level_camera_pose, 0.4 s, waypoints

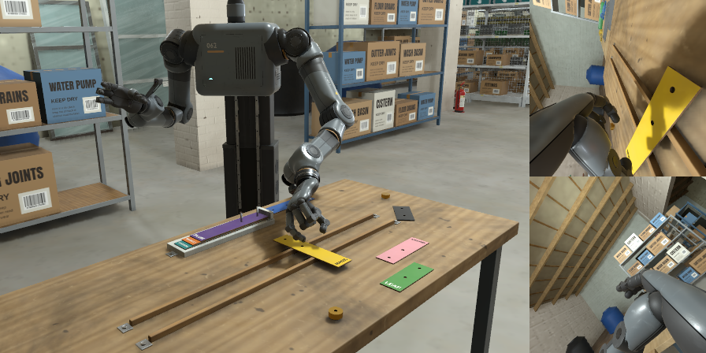R -410 160 1393, 32 -6 -95, -89 -36 -28, 96, tips 17 -13 122, 29 106 123, 6 107 125, -18 107 121. L 111 464 1067, 45 73 -51, 67 10 74, 36, tips 17 -11 113, 27 -82 115, 6 -44 74, -13 -40 67. Base. Camera 525, -1 28 96, 100 2 0
R398540598532494405411464472096t500500500i500500500m500500500r500500500 L528616517545573449567510574036t500500500i500500500m500500500r500500500 B500500500

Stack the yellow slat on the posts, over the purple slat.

L527626517545573449568509573037t500500499
